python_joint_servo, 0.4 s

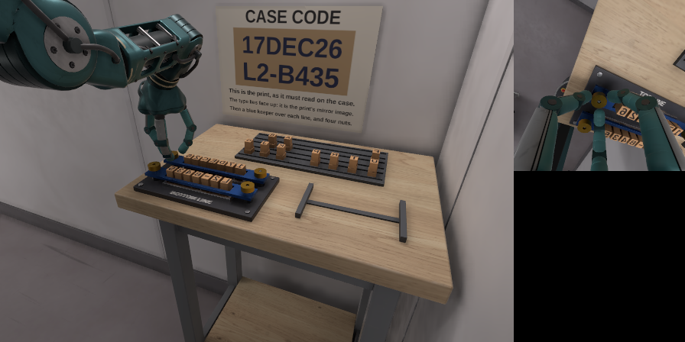R joints -46 25 67 38 -87 96, 345 363 53, 2 -2 -100, 63 -77 3, 29, tips 0 -23 153, 20 11 152, -19 11 152. Torso joints 823. Base. Camera 275 -286 354, 34 80 -50, 92 -40 -1
arm.servo_j([-0.800, 0.432, 1.172, 0.664, -1.525, 1.682])
arm.gripper.move(0.029)
arm.move_thumb(0.000, -0.023, 0.153)
arm.move_index(0.020, 0.011, 0.152)
arm.move_middle(-0.019, 0.011, 0.152)
torso.move(0.823)
base.move(0.000, 0.000, 0.000)

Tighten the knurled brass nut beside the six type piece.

arm.servo_j([-0.811, 0.649, 0.764, 0.572, -1.821, 0.982])
arm.gripper.move(0.023)
arm.move_thumb(0.000, -0.017, 0.153)
arm.move_index(0.017, 0.009, 0.153)
arm.move_middle(-0.015, 0.009, 0.152)
